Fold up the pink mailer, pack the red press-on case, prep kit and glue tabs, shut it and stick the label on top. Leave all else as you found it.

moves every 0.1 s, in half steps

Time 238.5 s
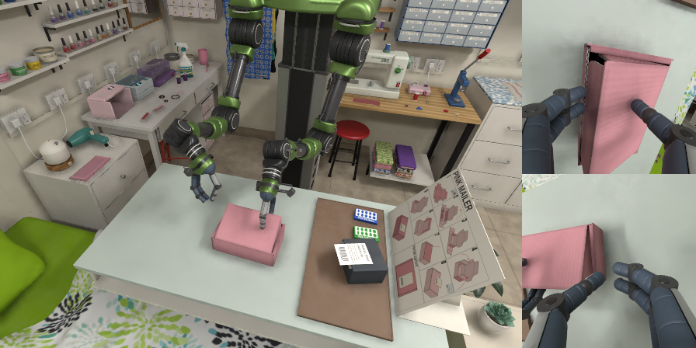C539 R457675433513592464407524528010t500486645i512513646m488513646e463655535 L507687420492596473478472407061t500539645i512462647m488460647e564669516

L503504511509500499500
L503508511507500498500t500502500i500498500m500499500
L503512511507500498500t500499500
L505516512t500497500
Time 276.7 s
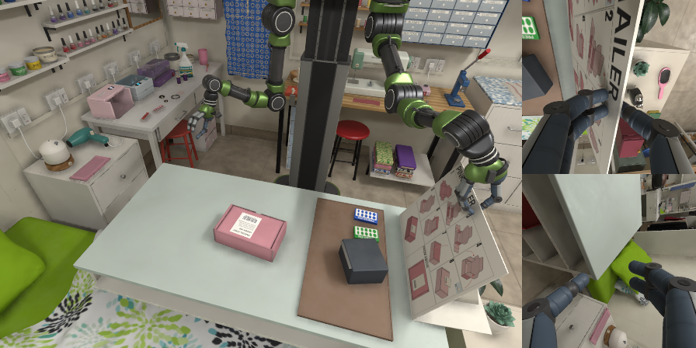C539 R426677542459552426475415454050t500466645i512533646m488533646e518665608 L648642393508598480596487474000t500510644i512492645m488493646e626609494

L483408507i500514494m500516492
L476392509
L471382512
L469380513
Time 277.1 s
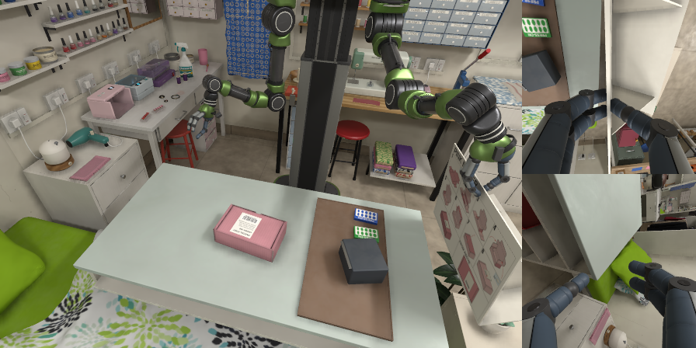C539 R426677542459552425475415454050t500466645i512533646m488533646e518665608 L645624394509597479596486474000t500508642i512492646m488494646e624604492

L469380513
L471388512t500487494i500514493m500516492
L480420510
L489458507
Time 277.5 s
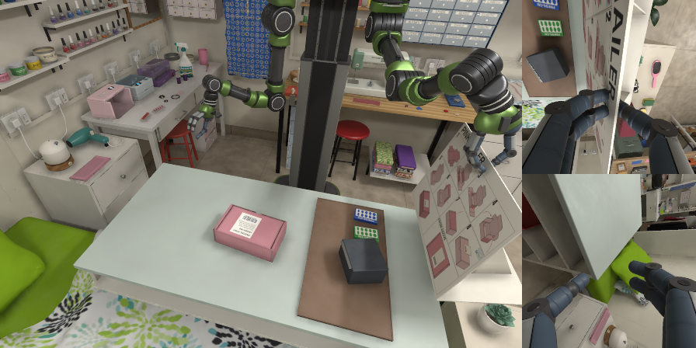C539 R426677542459552425474415454050t500466645i512533646m488533646e518665608 L640607396508598479596486474000t500509644i512492645m488494646e622595489

hold
L501494503
hold
hold
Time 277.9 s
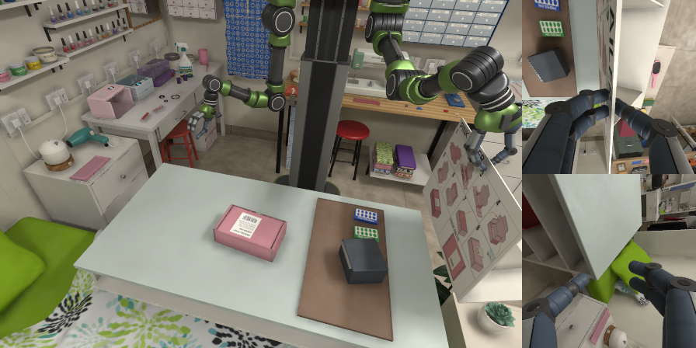C539 R426677542459552426475415454050t500466645i512533646m488533646e518665608 L640607396508598480596486474000t500509643i512493645m488495645e621595489

hold
L499496504
L499496504
L499496504
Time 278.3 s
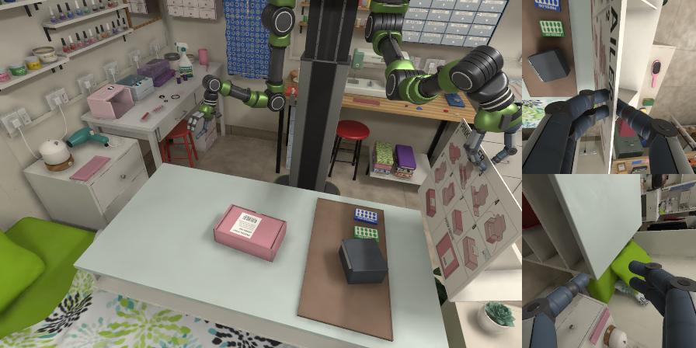C539 R426677542459552425475415454050t500466645i512533646m488533646e518665608 L640607396508598480596486474000t500509643i512493645m488495645e621595489

hold
hold
L461496532500512500500
L421496557500524500500
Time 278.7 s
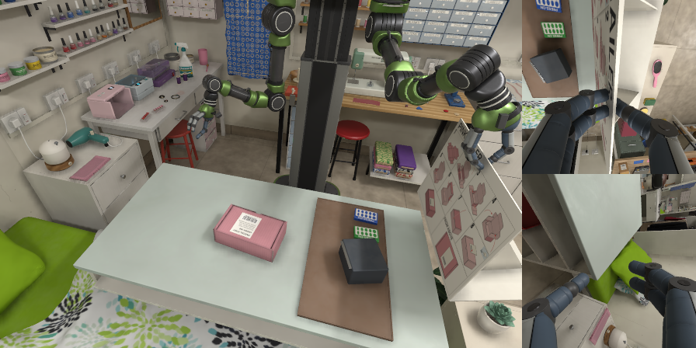C539 R426677542459552426475415454050t500466645i512533646m488533646e518665608 L637607398508598479595487471000t500509643i512493645m488495645e621596489

L389496578500534500500
L383496584501538498500
L380496586501540498500
L383498584500540500500
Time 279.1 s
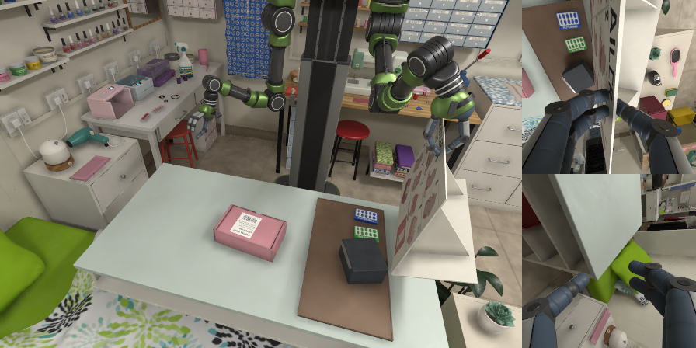C539 R426677542459552426474415454050t500466645i512533646m488533646e518665608 L616606411504597478586486451000t500509644i512493645m488495645e612610495

L383498583500540500500
L385498583500538500500
L383498583502538501500
L383498583502538501500
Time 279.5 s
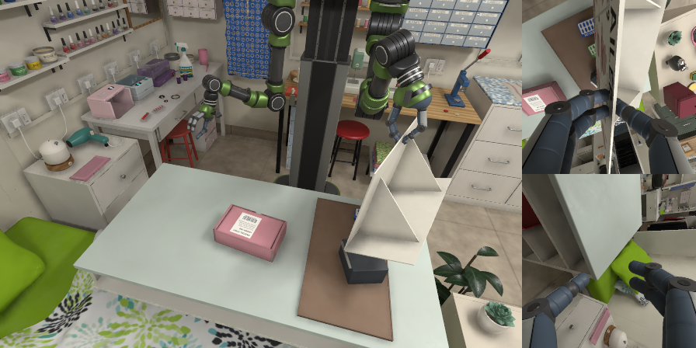C539 R426677542459552426474415454050t500466645i512533646m488533646e518665608 L596607425498597477572486433000t500509644i512493645m488495645e602620502

L383496583502538501500
L383498583500538500500
L384496581500540500500
L386498581500540500500
